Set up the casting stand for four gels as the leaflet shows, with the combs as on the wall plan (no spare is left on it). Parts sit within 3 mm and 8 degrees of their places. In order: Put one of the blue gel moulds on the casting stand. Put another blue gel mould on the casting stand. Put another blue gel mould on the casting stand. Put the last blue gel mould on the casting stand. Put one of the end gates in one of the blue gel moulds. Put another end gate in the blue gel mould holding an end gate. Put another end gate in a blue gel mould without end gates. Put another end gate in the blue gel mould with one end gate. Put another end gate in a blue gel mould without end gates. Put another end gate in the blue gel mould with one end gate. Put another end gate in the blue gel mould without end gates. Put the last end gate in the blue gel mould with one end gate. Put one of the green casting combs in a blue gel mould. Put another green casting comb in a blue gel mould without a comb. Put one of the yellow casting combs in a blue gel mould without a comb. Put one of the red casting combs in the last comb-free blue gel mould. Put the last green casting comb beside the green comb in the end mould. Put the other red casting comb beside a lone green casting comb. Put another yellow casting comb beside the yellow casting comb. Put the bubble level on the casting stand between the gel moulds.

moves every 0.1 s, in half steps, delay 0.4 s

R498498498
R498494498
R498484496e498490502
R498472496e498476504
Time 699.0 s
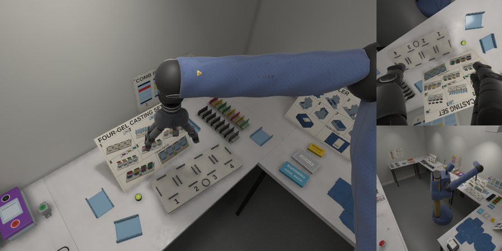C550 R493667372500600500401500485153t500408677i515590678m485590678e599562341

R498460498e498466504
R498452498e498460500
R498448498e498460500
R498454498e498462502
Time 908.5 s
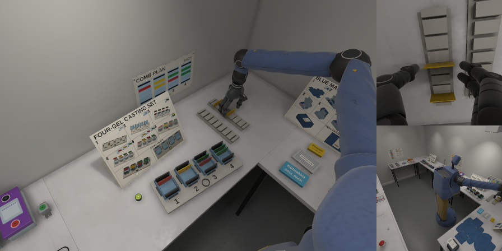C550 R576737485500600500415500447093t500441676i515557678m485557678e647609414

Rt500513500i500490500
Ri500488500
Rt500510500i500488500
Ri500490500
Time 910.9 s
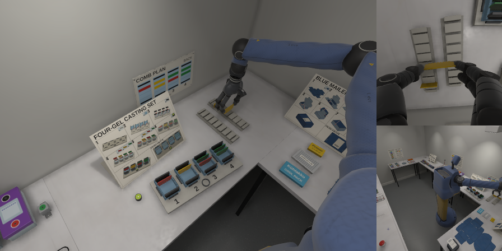C550 R564715466501600501414502449075t500454677i515544679m485557678e651598411

R434498395498504500500e447478512
R434498395498504500500e437470511
R434496395500504498500e437482513
R434498395e433490513
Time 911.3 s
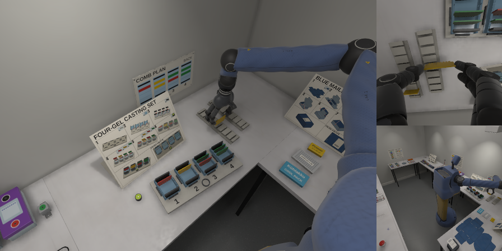C550 R547715441503600502412504452075t500454677i515544679m485557678e644597413

R434498395498504500500e431496513
R436498395498504500500e425500512
R436498397498504498500e417498512
R434498397e409494507
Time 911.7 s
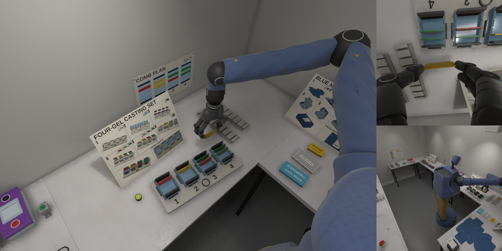C550 R533715418504600503411505454075t500454677i515545679m485557678e629591416

R436506399500502500500e398474498
R443518407500504500500e402480496
R461536437e430512501
R481552466
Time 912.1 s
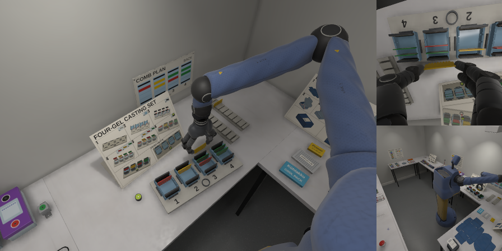C550 R520715398506600503410506457075t500454677i515544679m485557678e609589418

R495548488
R500532498
R500514498
hold
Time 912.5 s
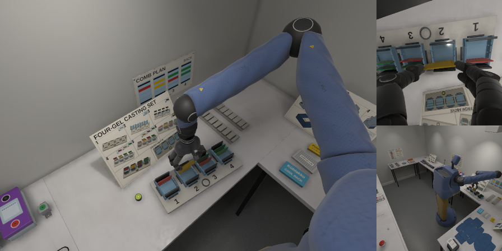C550 R509722381507600503409507459075t500454676i515545679m485557678e591589417

hold
hold
hold
hold
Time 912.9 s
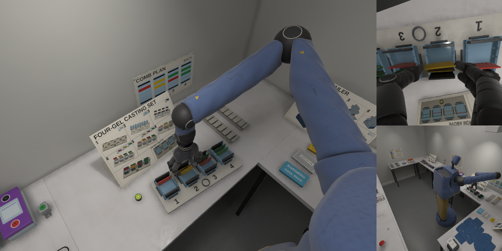C550 R509728381506600503409507459075t500454676i515545679m485557678e590593418

R500498498
R500498498
R500498498
hold
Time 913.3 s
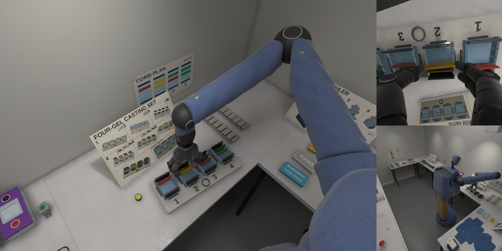C550 R509728381506600503409506459075t500454676i515545679m485557678e590593418

hold
R500500496
R500504494502502500500
R500504494
R498504496
R498504496
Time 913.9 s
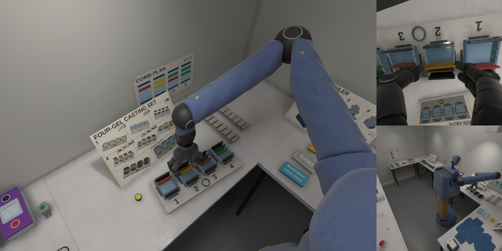C550 R509729381506600503409506459075t500454676i515545679m485557678e591593418

R498504496
R496502496
R498502496498500502500
R500504498496500504500
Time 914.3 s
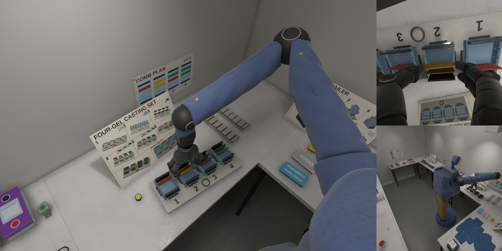C550 R509730380506600503409507460075t500454676i515545679m485557678e590594418

R504506500496500506500
R504506500495500508500
R502508498495500508500
R502508498
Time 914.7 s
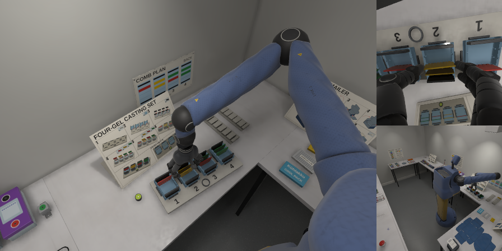C550 R509732380504600501409504460075t500454676i515545679m485557678e591596419

hold
hold
hold
hold
